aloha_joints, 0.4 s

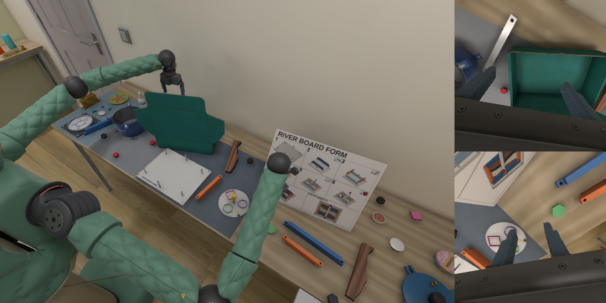R joints 137 105 -119 100 -98 108 -144, 489 -846 180, 0 1 -100, -63 -77 -1, 45. L joints 94 6 -80 65 -91 101 -121, 902 -146 265, 0 0 -100, 0 -100 0, 110. Torso joints 660. Base. Camera -55 -862 1039, 62 24 -75, 36 -93 -1
[1.641, 0.107, -1.392, 1.138, -1.590, 1.763, -2.106, 1.00, 2.388, 1.838, -2.073, 1.744, -1.718, 1.883, -2.518, 0.41, 0.660, 0.000, 0.000, 0.000]

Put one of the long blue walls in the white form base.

[1.641, 0.107, -1.391, 1.136, -1.590, 1.763, -2.107, 1.00, 2.357, 1.873, -2.104, 1.596, -1.792, 1.790, -2.440, 0.41, 0.659, 0.000, 0.000, 0.000]
